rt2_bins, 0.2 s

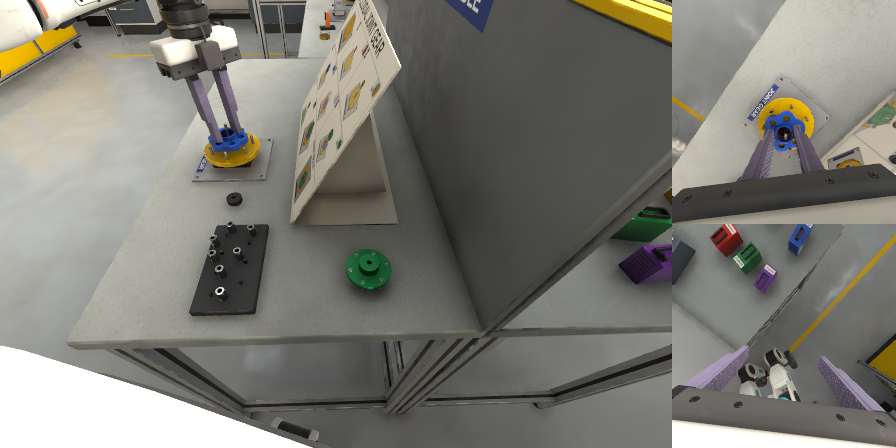R 309 -340 230, 0 0 -100, -64 -77 0, 128. L 584 372 74, -5 -6 -100, 91 -42 -2, 34. Base. Head 15 49. Camera 144 20 387, 63 17 -76, 27 -96 0

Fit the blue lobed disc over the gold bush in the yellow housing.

0 128 128 128 128 128 128 0 128 128 122 128 128 128 254 128 128 128 128 128
